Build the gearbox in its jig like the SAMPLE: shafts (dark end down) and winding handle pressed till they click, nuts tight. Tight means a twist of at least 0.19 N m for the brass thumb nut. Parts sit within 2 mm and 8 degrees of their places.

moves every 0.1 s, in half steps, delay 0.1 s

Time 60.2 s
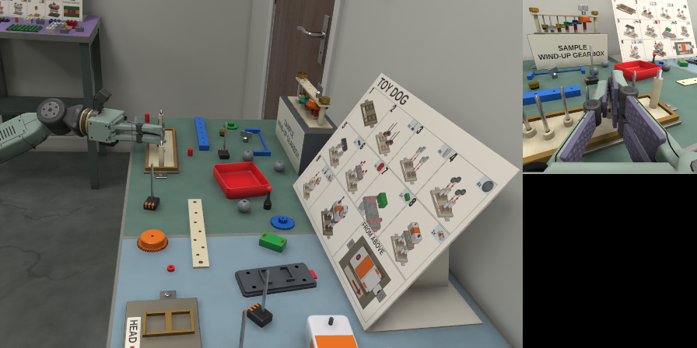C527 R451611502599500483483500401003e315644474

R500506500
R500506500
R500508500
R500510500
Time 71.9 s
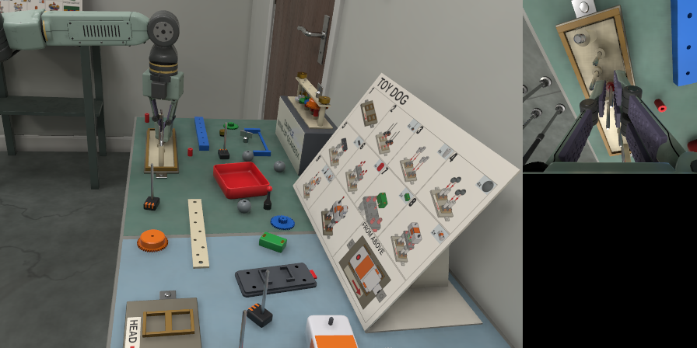C527 R452615515500600500600500492009e365562493

R500504500500500500510
R500504500500500500508
R500502500
hold
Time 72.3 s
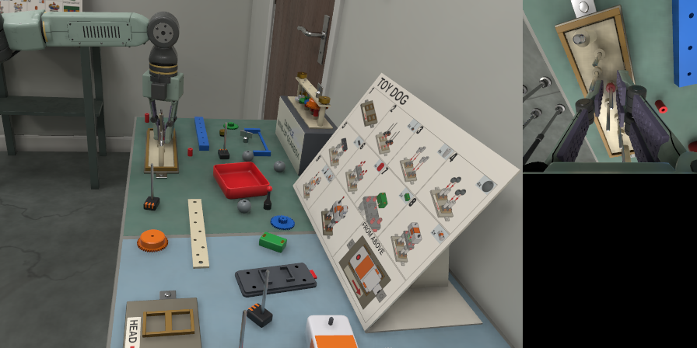C527 R452616515499600500600501492017e365562494

R500486500
R500468500
R500450498
R500440498
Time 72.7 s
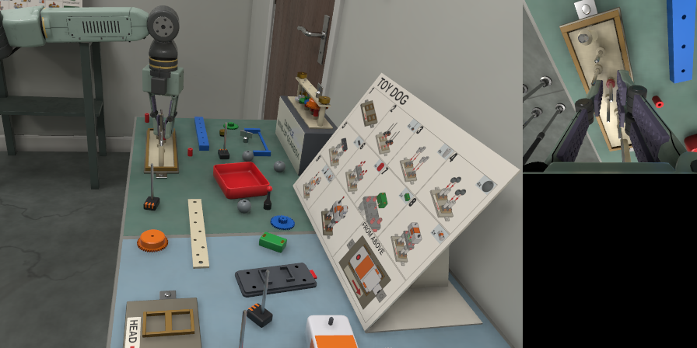C527 R452610515500600500600500492017e365560493

R499440482500508500509
R496446450500522500500
R495448424500534500500
R496448406500542502500e490476494
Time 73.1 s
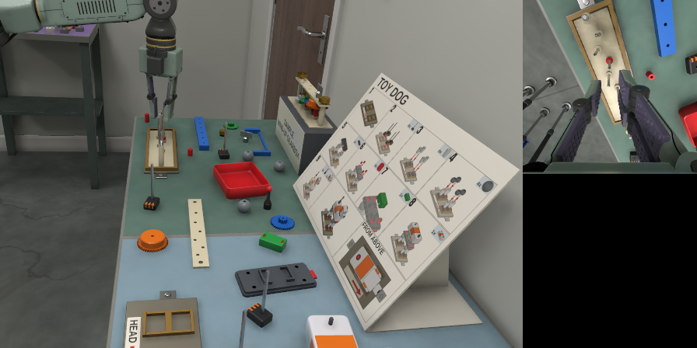C527 R451597505500600500597500478026e364553491

R497454400500546502500e496482494
R497462396500546500500
R497472394498546500500
R499482392498548502500
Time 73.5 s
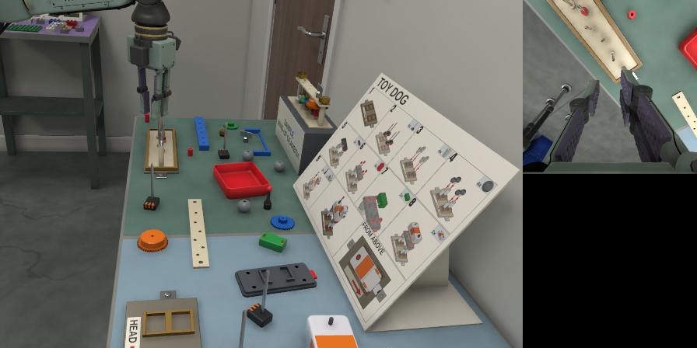C527 R451589483500600501584500446026e363549489

R499492392498548502500
R501498390498546502500
R499504388498546500500
R499508390498546500500
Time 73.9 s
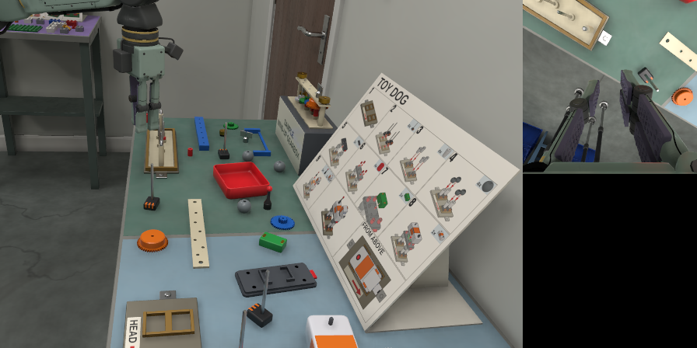C527 R451588459500600501560501420026e368548487

R495510392498544502500
R493508388498544502500
R491504385498544500500
R487500387498544500500
